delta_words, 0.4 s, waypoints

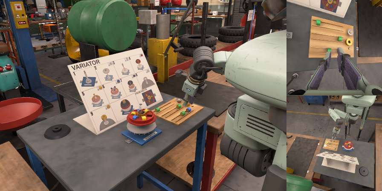R 178 411 845, -8 87 49, 64 -33 70, 19. Camera 500, -1 41 91, 100 3 0

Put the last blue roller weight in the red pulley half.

R right 15 down 3 away 18 tipaway 2 cw 5 tipleft 3
